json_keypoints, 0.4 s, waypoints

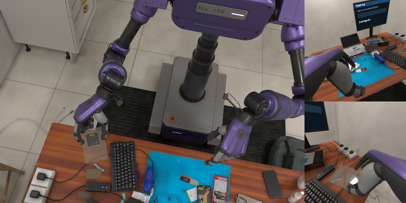R 802 -525 128, 42 21 -88, 44 -90 0, 55, tips 27 27 218, 28 138 219, 11 79 109, -18 75 98, -39 74 89. L 761 71 176, 1 -41 -91, -100 -1 -1, 73, tips 26 -14 218, 26 -150 220, 11 -76 130, -17 -70 116, -37 -69 105. Camera 1466 -194 1694, -52 -4 -85, -18 98 7
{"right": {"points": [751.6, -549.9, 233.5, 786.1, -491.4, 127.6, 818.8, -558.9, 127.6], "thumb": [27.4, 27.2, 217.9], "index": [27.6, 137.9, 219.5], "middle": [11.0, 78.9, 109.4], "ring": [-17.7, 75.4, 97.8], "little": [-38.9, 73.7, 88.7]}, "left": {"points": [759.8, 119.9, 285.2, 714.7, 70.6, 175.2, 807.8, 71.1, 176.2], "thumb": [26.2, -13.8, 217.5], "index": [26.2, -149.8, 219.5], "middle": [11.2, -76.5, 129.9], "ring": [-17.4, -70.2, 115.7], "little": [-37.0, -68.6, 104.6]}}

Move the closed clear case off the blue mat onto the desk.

{"right": {"points": [749.2, -659.1, 216.8, 802.0, -626.2, 110.0, 806.7, -685.3, 110.6], "thumb": [29.7, 69.1, 208.7], "index": [31.1, 95.6, 210.4], "middle": [11.0, 78.1, 109.9], "ring": [-18.1, 75.9, 97.6], "little": [-38.2, 73.6, 88.6]}, "left": {"points": [759.8, 120.1, 285.3, 714.6, 70.8, 175.3, 807.8, 71.3, 176.3], "thumb": [26.3, -13.6, 217.5], "index": [26.4, -149.9, 219.6], "middle": [11.2, -75.9, 129.4], "ring": [-17.5, -70.2, 115.2], "little": [-37.1, -68.8, 103.9]}}
